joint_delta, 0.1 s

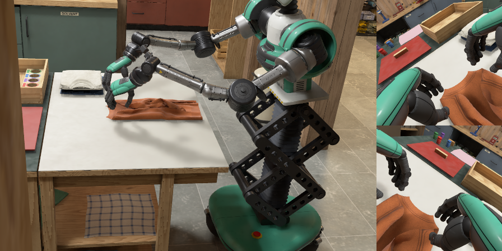R joints 60 18 -40 69 41 -64 22, 683 -87 62, -1 23 -97, 98 17 3, 31, tips 15 24 124, 21 70 125, 4 70 125, -12 71 122, -27 73 109. L joints 64 16 -45 66 45 -61 21, 682 46 67, -3 -23 -97, -97 25 -3, 31, tips 15 -24 124, 21 -70 125, 4 -70 125, -12 -70 121, -28 -73 109. Torso joints 226. Base. Camera 867 1721 855, -23 -86 -46, -97 22 9

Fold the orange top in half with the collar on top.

R494495497491496513497501t500500500i500500500m500500500r500500500l500500500 L503482497458498527483501t500500500i500500500m500500500l501500500
